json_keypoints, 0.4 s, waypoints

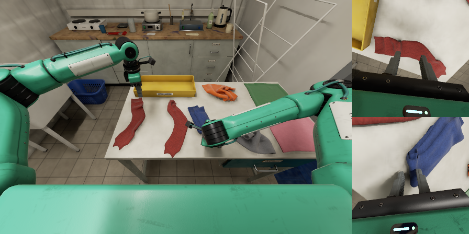R 432 -153 904, 48 -12 -87, 84 -22 50, 26. L 617 188 1023, -1 0 -100, -97 -26 1, 42. Base. Head 0 52. Camera 131 0 1426, 62 0 -79, 0 -100 0
{"right": {"points": [373.9, -139.0, 1008.1, 412.6, -148.2, 892.5, 451.4, -158.5, 915.6]}, "left": {"points": [617.7, 188.8, 1143.2, 586.3, 180.4, 1023.5, 646.7, 196.5, 1022.9]}, "base": [0.0, 0.0, 0.000], "head": [-0.001, 0.901]}

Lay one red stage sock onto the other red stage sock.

{"right": {"points": [373.6, -135.7, 1068.2, 390.1, -138.6, 947.1, 431.9, -152.0, 962.0]}, "left": {"points": [617.8, 188.8, 1143.2, 586.5, 180.5, 1023.5, 646.8, 196.6, 1022.9]}, "base": [0.0, 0.2, 0.000], "head": [0.000, 0.901]}
